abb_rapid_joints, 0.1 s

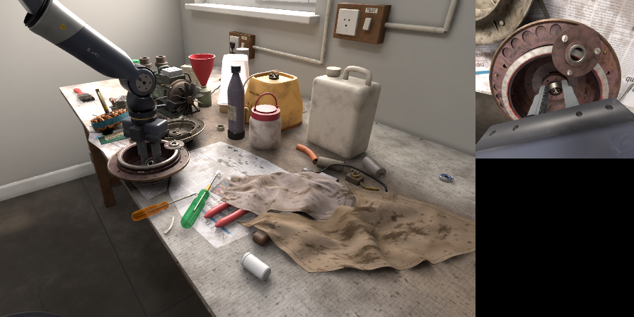R joints -4 58 75 0 47 151, 579 32 41, 0 0 -100, 55 -84 0, 30. Torso joints 505. Base. Camera 356 -702 461, 50 71 -49, 82 -57 0
MoveAbsJ [-3.6,58.4,74.6,-0.3,47.0,150.5], vmax, fine, tool0;
g_MoveTo 30.1;
Set_torso [505.0];
Set_base [0.0,0.0,0.0];

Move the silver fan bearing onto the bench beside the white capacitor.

MoveAbsJ [-3.6,58.1,74.7,-0.3,47.2,150.5], vmax, fine, tool0;
g_MoveTo 27.4;
